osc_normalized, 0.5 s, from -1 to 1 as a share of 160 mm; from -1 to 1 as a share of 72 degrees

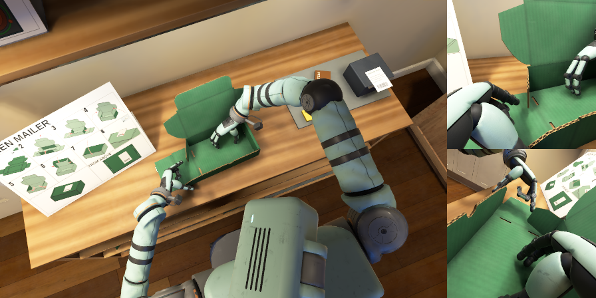R 480 -27 837, -33 7 -94, 11 99 4, 53, tips 13 6 104, 18 72 105, 3 72 105. L 415 142 855, 5 -70 -71, -100 -8 0, 61, tips 12 11 103, 13 -89 104, 5 -36 62. Base. Camera 132 82 1826, 32 -9 -94, -34 -94 -3

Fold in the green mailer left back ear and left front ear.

[0.002, -0.001, -0.001, 0.000, 0.000, 0.000, -0.47, 0.000, 0.000, 0.000, 0.000, 0.000, 0.000, -0.003, 0.004, -0.010, 0.248, -0.256, -0.002, 0.000, 0.000, 0.000, -0.51, 0.002, -0.006, 0.004, 0.000, 0.000, 0.000, 0.000, 0.000, 0.000, 0.000, 0.000, 0.000]
